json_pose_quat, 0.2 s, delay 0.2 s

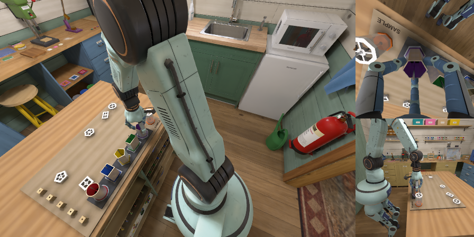R 340 -152 89, 0 0 -100, 1 100 0, 42, tips 0 -29 146, 26 15 146, -25 14 147. Base. Camera 2 141 669, 24 -57 -78, -92 -39 0
{"arm": {"position": [0.340, -0.152, 0.089], "rotation": [0.001, -0.007, -1.000, -0.001], "gripper": 0.042, "thumb": [0.000, -0.029, 0.146], "index": [0.026, 0.015, 0.146], "middle": [-0.025, 0.014, 0.147]}, "base": [0.000, 0.000, 0.000]}

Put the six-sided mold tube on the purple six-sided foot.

{"arm": {"position": [0.341, -0.151, 0.115], "rotation": [0.000, -0.009, -1.000, 0.001], "gripper": 0.051, "thumb": [0.000, -0.033, 0.146], "index": [0.030, 0.017, 0.146], "middle": [-0.029, 0.016, 0.147]}}
